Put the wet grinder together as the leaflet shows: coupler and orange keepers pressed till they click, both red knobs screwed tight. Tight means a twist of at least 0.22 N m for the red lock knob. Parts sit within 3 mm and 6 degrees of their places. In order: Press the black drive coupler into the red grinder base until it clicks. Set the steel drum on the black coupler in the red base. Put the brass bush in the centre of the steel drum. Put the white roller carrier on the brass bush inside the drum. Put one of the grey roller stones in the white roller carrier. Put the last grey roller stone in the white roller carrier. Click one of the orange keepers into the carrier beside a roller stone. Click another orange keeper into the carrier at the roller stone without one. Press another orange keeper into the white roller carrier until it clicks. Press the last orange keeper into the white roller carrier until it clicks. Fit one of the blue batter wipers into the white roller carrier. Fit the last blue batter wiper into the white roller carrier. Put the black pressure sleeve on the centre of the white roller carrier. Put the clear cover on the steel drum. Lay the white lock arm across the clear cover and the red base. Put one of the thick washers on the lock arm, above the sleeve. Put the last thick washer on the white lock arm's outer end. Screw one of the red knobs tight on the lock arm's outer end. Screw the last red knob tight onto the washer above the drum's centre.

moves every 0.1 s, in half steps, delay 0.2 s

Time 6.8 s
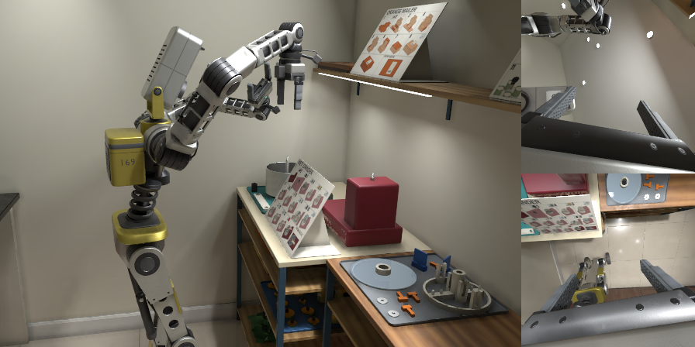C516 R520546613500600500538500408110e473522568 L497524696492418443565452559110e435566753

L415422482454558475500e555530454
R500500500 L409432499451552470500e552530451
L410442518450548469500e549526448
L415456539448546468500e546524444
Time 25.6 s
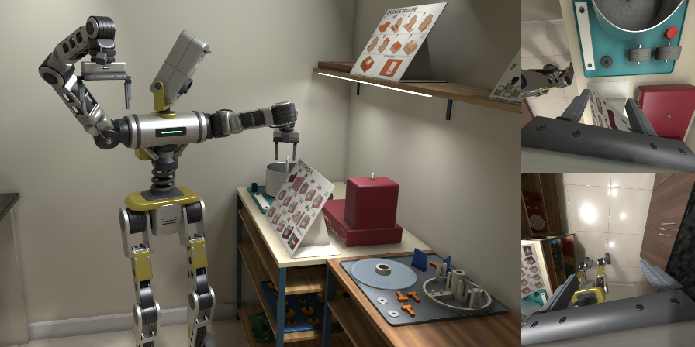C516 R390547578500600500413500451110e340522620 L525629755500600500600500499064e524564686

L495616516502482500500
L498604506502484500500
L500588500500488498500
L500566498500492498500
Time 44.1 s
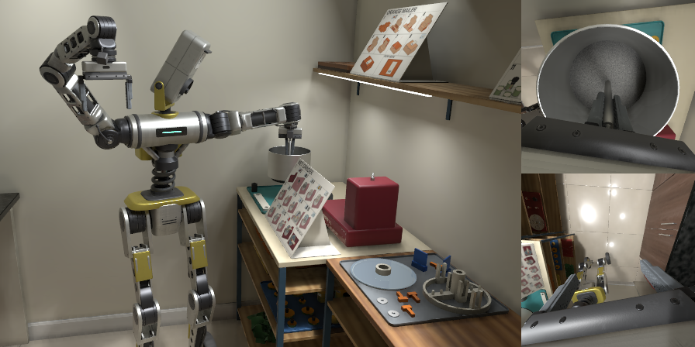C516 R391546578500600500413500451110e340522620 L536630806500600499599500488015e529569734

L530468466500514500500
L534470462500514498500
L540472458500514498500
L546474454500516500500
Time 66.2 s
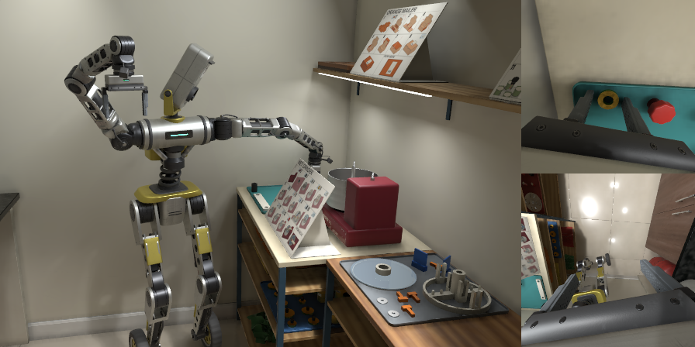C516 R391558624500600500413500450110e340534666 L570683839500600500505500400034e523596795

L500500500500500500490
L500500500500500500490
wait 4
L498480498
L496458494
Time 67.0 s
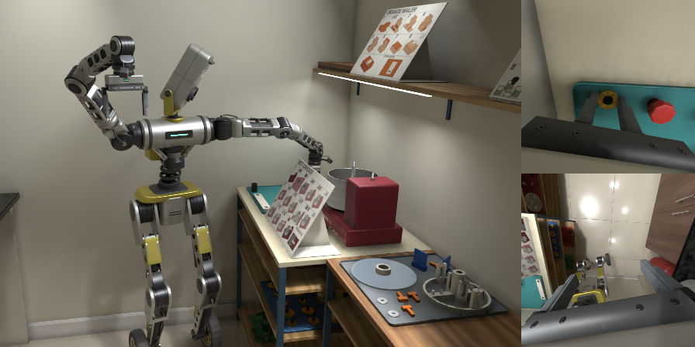C516 R391558624500600500413500450110e340534666 L570683839500600500505500400034e523596795

L493434484500496500500
L487418476500490500500
L481400471500486500500
L477388465500484500500
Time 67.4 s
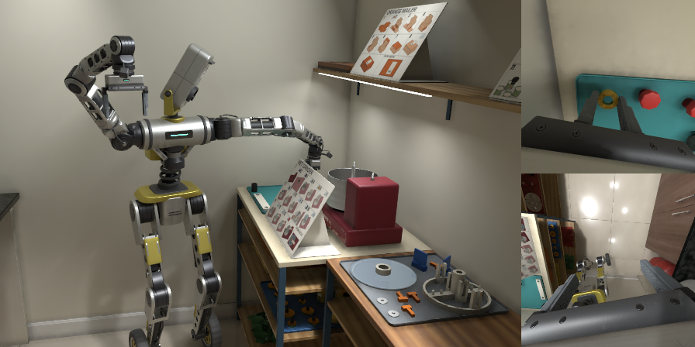C516 R391558624500600500413500450110e340534666 L568671836500600500508500400034e528590782

L474384461500482502500
L472384459500482502500
L470386457500482502500
L470388457498484502500
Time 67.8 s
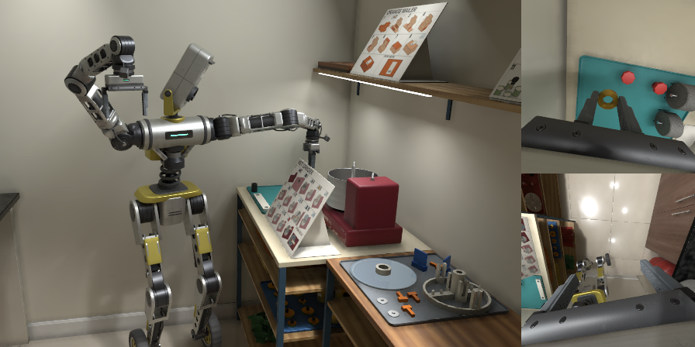C516 R391558624500600500413500450110e340534666 L563646828501600500521500402034e529578766

L472390457498484502500
L472392459500484504500
L475404463500486504500
L479422469500488502500
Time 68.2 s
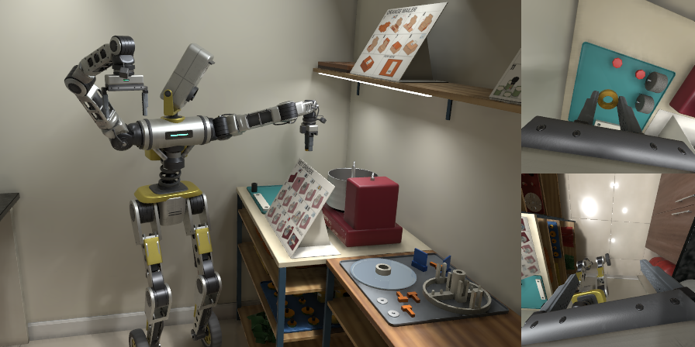C516 R391558624500600500413500450110e340534666 L558622819501600500532500405034e526569754

L483442477498490502500
L487458482498494502500
L492472488500496502500
L496482492
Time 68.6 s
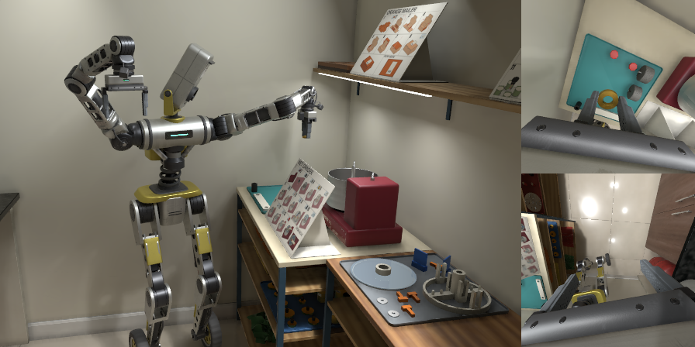C516 R391558624500600500413500450110e340534666 L554609814501600500539499408034e524564749

hold
L500498500
hold
hold
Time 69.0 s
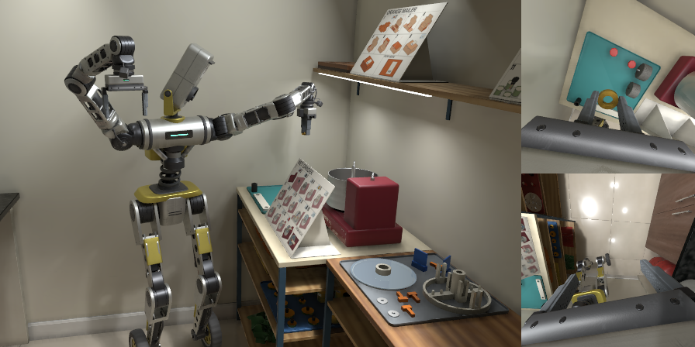C516 R391558624500600500413500450110e340534666 L554606813500600500540500408034e523563748

B501500499
B507500492
B519500477
R500502496 L502498494 B534499460
L503498490 B547498445
R499504494 B554497436
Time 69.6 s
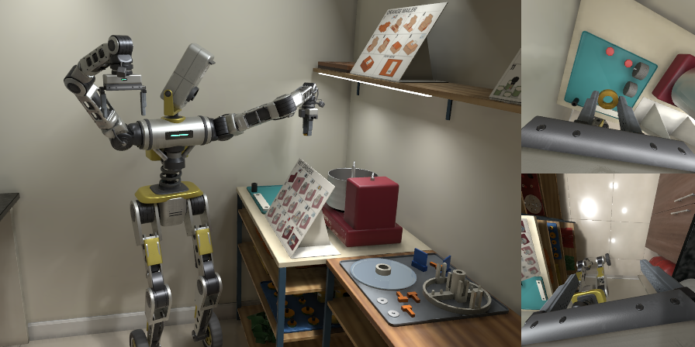C516 R388558621500600500411500454110e338534663 L559606802500600499536499407034e527563735

R498502498 B557496433
B555496435
B548497443
B537498455
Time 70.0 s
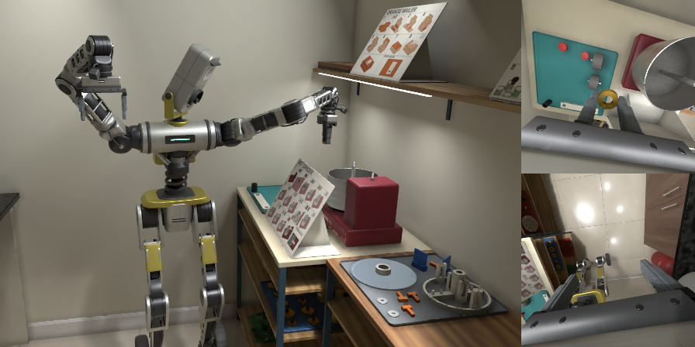C516 R374558604500600500404500472110e333534655 L576606750500600500517500402034e531563689

B523499472
B509500488
R502498504 L499500509
R503498503
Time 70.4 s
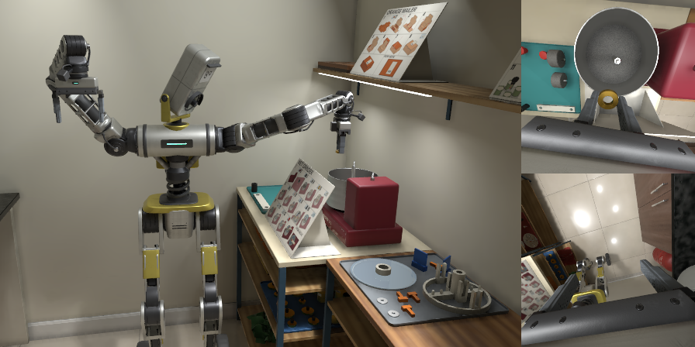C516 R363559595500600500401500483110e330534652 L581606716500600501506501400034e530563666

hold
hold
hold
hold
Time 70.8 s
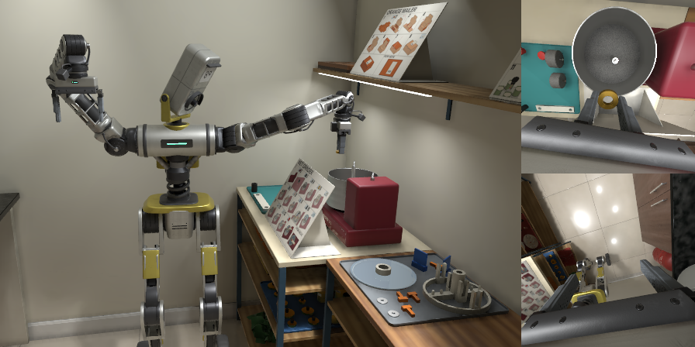C516 R364559596500600500401500483110e330534652 L581606718500600500506500400034e531563668

hold
L503500501
L518508501500506500500
L532516504500512500500
L536520505500514500500
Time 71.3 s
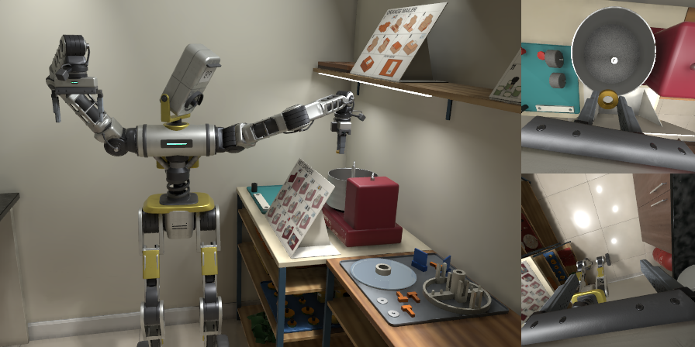C516 R364559596500600500401500483110e330534652 L582606718500600500505500400034e531563668

L534520503500514500500
L523514504499510498500
L514508503499506498500
L507504501
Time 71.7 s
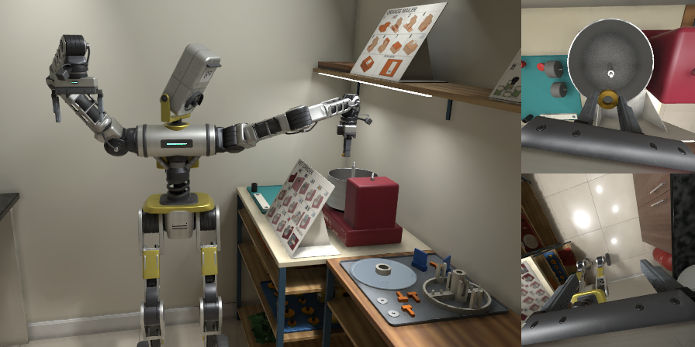C516 R364559596500600500401500483110e330534652 L589611718500600500495500400034e535565673

hold
hold
hold
hold
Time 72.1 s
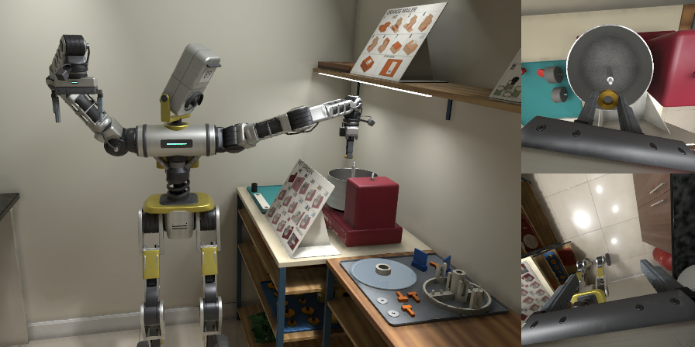C516 R364559596500600500401500483110e330534652 L590611719500600500494500400034e535565673

hold
hold
hold
L499498503
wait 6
L518506497501500502508
L533510497
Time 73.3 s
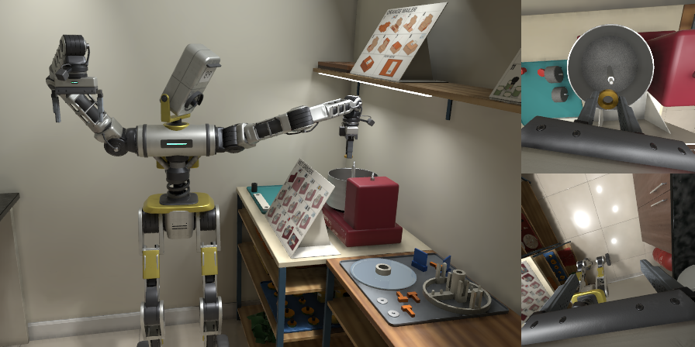C516 R364559596500600500401500483110e330534652 L590611719500600500494500400034e535565674

L532516498
L521516498
L510518498499500498508
L504524500
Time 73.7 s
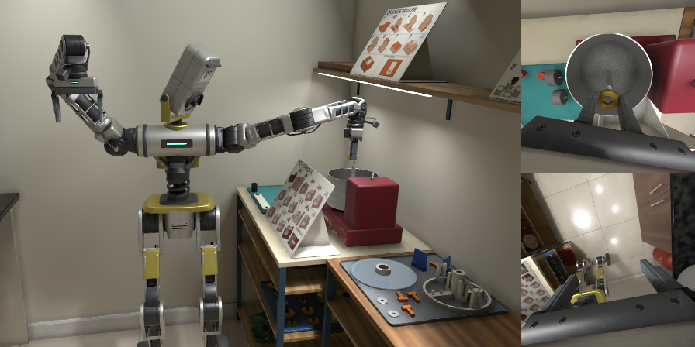C516 R364558596500600500401500483110e330534652 L596614719499600500494500400034e538567678

L501530502
L500530500
L499530498
L500530500501500497500
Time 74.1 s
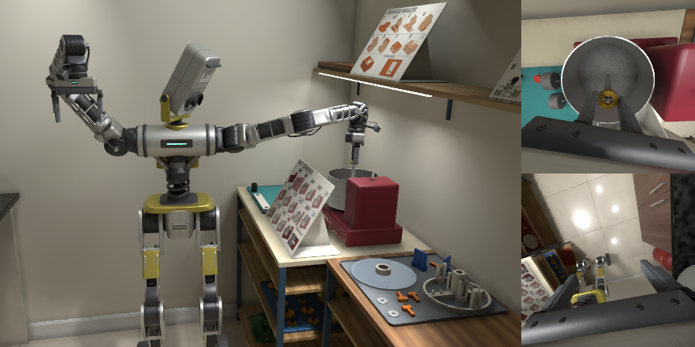C516 R364559596500600500401500483110e330534652 L597619719500600500494500400035e538569677

L498524501500500489500
L500516500499500481500
L502512499499500472500
L502514499499500466500
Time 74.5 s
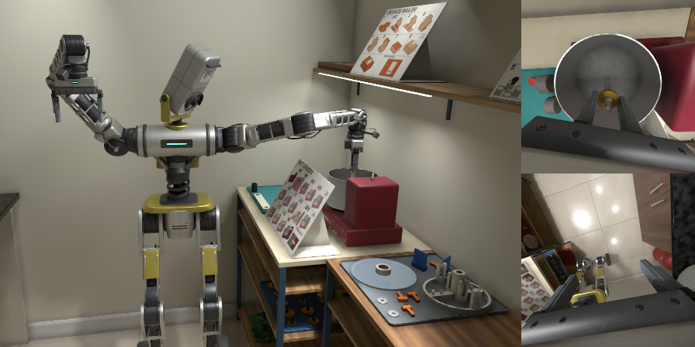C516 R364558596500600500401500483110e330534652 L596625719505600500494500400035e537570673

L502516499498500462500
L500518500498500462500
L500524500499500470508
L500534500499500481500
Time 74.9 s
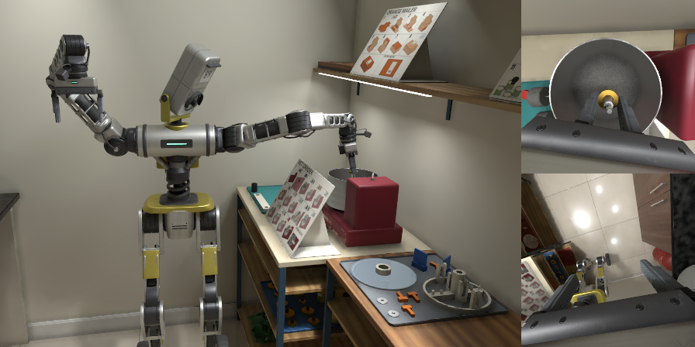C516 R364559596500600500401500483110e330534652 L597628719530595498494500400033e531567666

L500552500500500489500
L500564500
L500568500
L500566500
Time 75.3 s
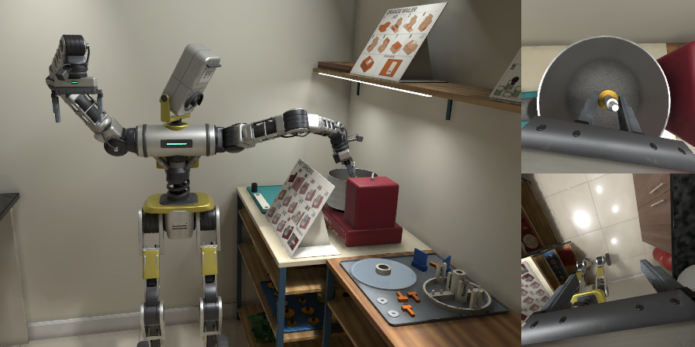C516 R364559596500600500401500483110e330534652 L597637719543590498494500400033e531568665

L500554500
L500540500
L500528500
L500520500
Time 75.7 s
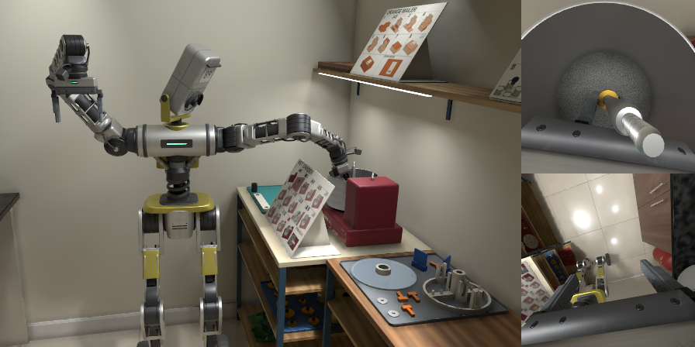C516 R364559596500600500401500483110e330534652 L597650719542591498494500400033e534572667

hold
hold
hold
L500500500500500500515
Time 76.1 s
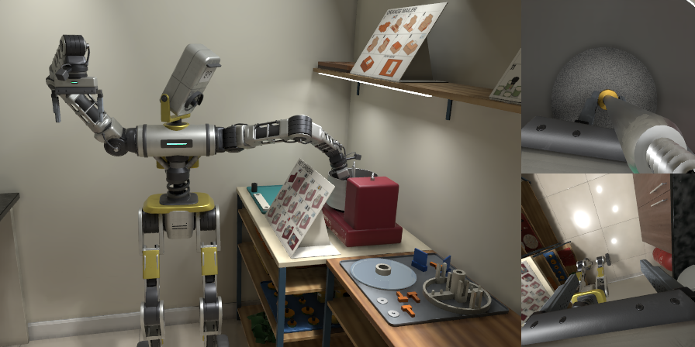C516 R364559596500600500401500483110e330534652 L597653719542591498494500400033e534573667

hold
hold
hold
hold
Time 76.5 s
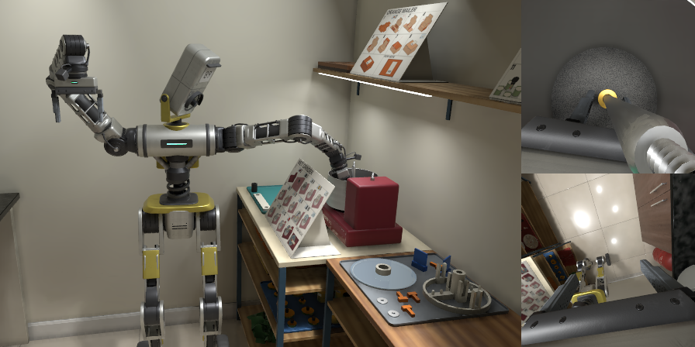C516 R364559596500600500401500483110e330534652 L597653719542591498494500400048e535573667

hold
L500480500
L500458500
L500436500
L498420501
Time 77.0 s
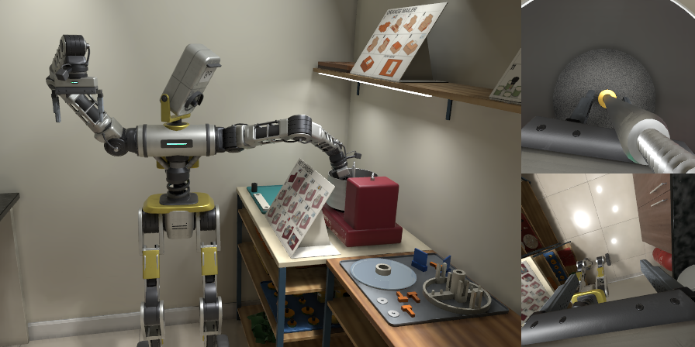C516 R364558596500600500401500483110e330534652 L597649719542591498494500400048e534571667

L497408499500500506500
L496408500500500515500
L494428500501502534500
L490448502502500553500
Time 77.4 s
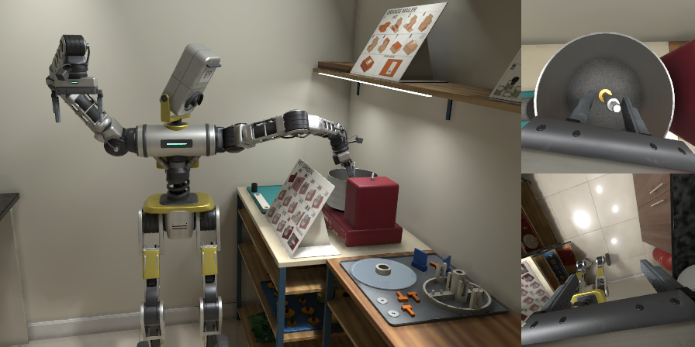C516 R364559596500600500401500483110e330534652 L596630718538593498494500400048e530566665

L488446503502500553500
L486436497502502542500
L475438476504520524500
L467450451501538508500
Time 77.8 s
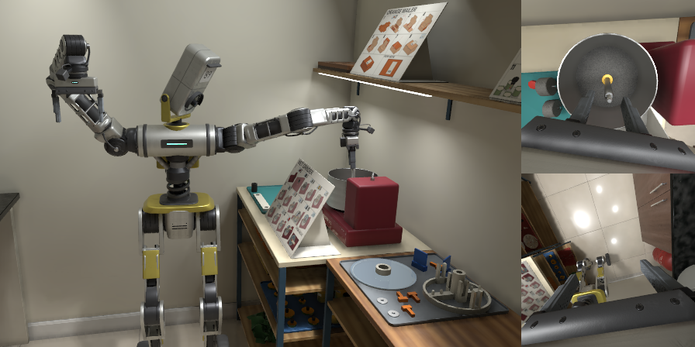C516 R364558596500600500401500483110e330534652 L594617719504600499493499400048e535566674

L461472432500552500500
L458492429500556500500
L460504434500550500500e454496441
L466508443500542500500
